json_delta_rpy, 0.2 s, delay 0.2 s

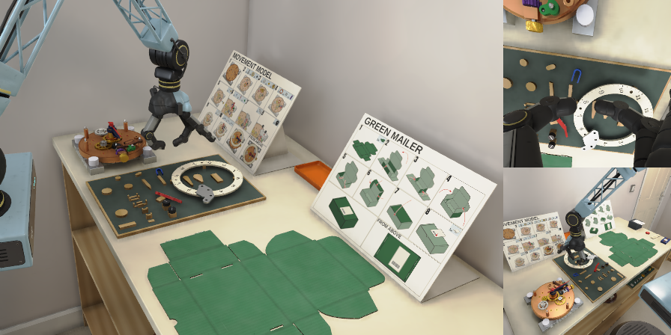R 533 384 101, -3 -2 -100, 96 29 -3, 24, tips 0 -27 157, 30 124 157, 0 21 160, -30 125 157. Base. Camera 290 -1028 804, 29 83 -47, 95 -31 5

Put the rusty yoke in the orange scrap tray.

{"arm": {"position": {"x": -7.0, "y": 16.6, "z": -0.1}, "rotation": {"roll": -0.1, "pitch": 0.2, "yaw": -5.9}, "grip": 0.12, "thumb": {"thumb_x": 0.0, "thumb_y": 1.7, "thumb_z": -0.4}, "index": {"index_x": 0.0, "index_y": -1.0, "index_z": 1.3}, "middle": {"middle_x": 0.0, "middle_y": -2.9, "middle_z": -1.1}, "ring": {"ring_x": 0.0, "ring_y": -1.1, "ring_z": 1.2}}}
